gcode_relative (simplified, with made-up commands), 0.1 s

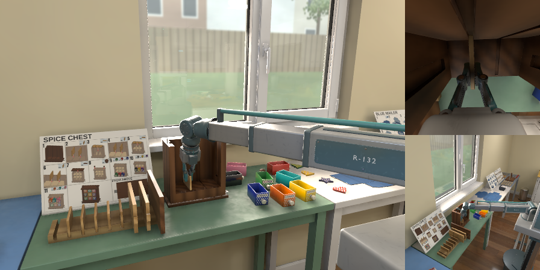R 770 367 899, 28 1 -96, 2 -100 0, 7. Base. Camera -250 652 1318, 92 -31 -23, -32 -95 0

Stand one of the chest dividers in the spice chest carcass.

G91 G1 X1.2 Y0.1 Z-0.6 A0.0 B-0.2 C0.0 S0.0
